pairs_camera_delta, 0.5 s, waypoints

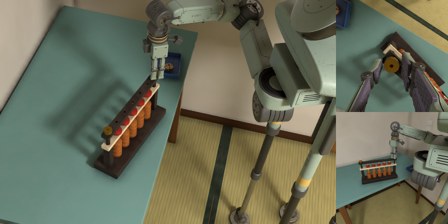R -44 -146 1887, -7 65 75, 27 74 -62, 36. Base. Camera 2300, 7 -65 -75

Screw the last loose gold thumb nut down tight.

position x=+0 y=+0 z=+0 rotation rx=+0.0 ry=-0.1 rz=+0.0 grip=-14
